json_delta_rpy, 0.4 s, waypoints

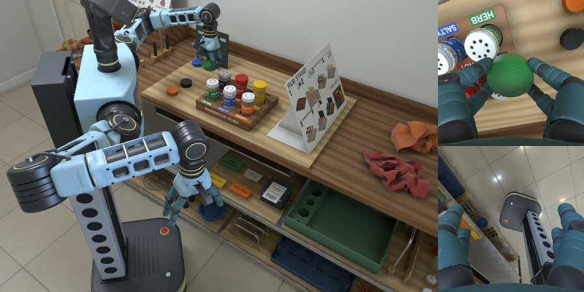R 242 -421 253, 0 0 -100, -95 -31 0, 112, tips 19 -66 131, 19 66 131, -19 66 131, -19 -66 131. L 415 371 198, 0 1 -100, -47 88 1, 39, tips 19 27 130, 19 -28 131, -19 -28 131, -19 27 131. Base. Camera 190 -976 966, 15 72 -67, 98 -18 2

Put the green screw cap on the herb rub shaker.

{"right": {"position": {"x": 0.1, "y": -0.3, "z": -0.1}, "rotation": {"roll": 0.1, "pitch": 0.0, "yaw": 0.0}, "thumb": {"thumb_x": 0.0, "thumb_y": 0.1, "thumb_z": 0.0}, "index": {"index_x": 0.0, "index_y": -0.2, "index_z": 0.1}, "middle": {"middle_x": 0.0, "middle_y": -0.1, "middle_z": 0.0}, "ring": {"ring_x": 0.0, "ring_y": 0.1, "ring_z": 0.1}}, "left": {"position": {"x": 4.3, "y": -54.2, "z": -26.3}, "rotation": {"roll": -0.4, "pitch": 0.1, "yaw": -12.5}, "grip": 0.21, "thumb": {"thumb_x": -1.2, "thumb_y": -25.5, "thumb_z": -9.2}, "index": {"index_x": 2.0, "index_y": 43.0, "index_z": -23.0}, "middle": {"middle_x": 2.0, "middle_y": 43.0, "middle_z": -23.0}, "ring": {"ring_x": 2.0, "ring_y": -42.1, "ring_z": -22.0}}, "base": {"forward": 0.1, "left": 0.0, "turn_left": 0.0}}
